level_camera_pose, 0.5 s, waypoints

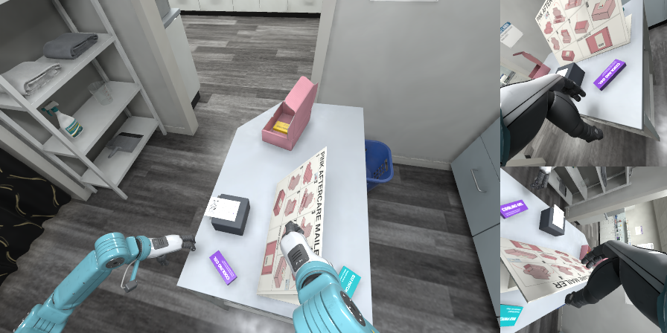R 88 521 145, 43 86 27, -53 0 85, 71, tips 15 4 124, 21 90 125, 4 90 126. L -287 753 210, 0 100 0, -85 0 -52, 75, tips 15 -1 124, 21 -92 125, 4 -92 125. Base. Camera 833, -6 81 59, 100 8 0
R522630286543586527447500585071t500500500i500500500m500500500 L428688302500600500415500448075t500500500i500500500m500500500 B500500500

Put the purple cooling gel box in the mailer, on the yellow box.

R522630286542587527446500584072m500501500 L428688303500600500415500448075t500499500 B519391544
